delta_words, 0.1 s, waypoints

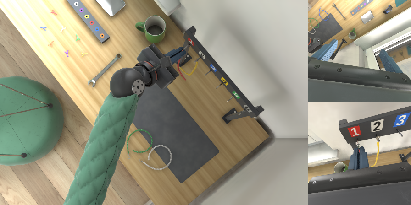R 77 880 243, 68 50 54, 62 0 -78, 3. L -124 610 470, 0 100 0, 11 0 99, 110. Camera 1200, 0 99 11, 100 0 0

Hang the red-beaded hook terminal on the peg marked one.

R right 8 down 2 away 6 tipaway 0 open 1 L right 0 tipaway 0
